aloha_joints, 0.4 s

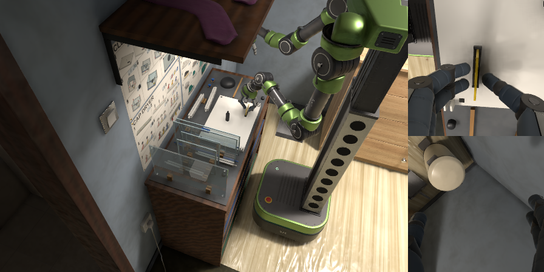R joints 27 29 66 -19 -112 7, 560 -566 918, 16 -51 -84, 82 -40 41, 126, tips 0 -75 146, 12 74 147, -12 74 147. L joints -44 -2 102 -25 -71 -136, 410 -39 870, -4 -1 -100, 100 -4 -4, 15, tips 0 16 145, 12 -16 147, -12 -16 147. Torso joints 709. Base. Camera 185 1222 2105, 23 -60 -76, -93 -36 0
[-0.762, -0.039, 1.784, -0.436, -1.239, -2.380, 0.12, 0.000, 0.016, 0.145, 0.012, -0.016, 0.147, -0.012, -0.016, 0.147, 0.476, 0.514, 1.148, -0.333, -1.956, 0.117, 1.00, 0.000, -0.075, 0.146, 0.012, 0.074, 0.147, -0.012, 0.074, 0.147, 0.709, 0.000, 0.000, 0.000]

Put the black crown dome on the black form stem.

[-0.758, -0.024, 1.891, -0.419, -1.348, -2.437, 0.13, 0.000, 0.017, 0.146, 0.012, -0.016, 0.147, -0.012, -0.016, 0.147, 0.476, 0.514, 1.148, -0.333, -1.956, 0.117, 1.00, 0.000, -0.075, 0.146, 0.012, 0.074, 0.147, -0.012, 0.074, 0.147, 0.709, 0.000, 0.000, 0.000]
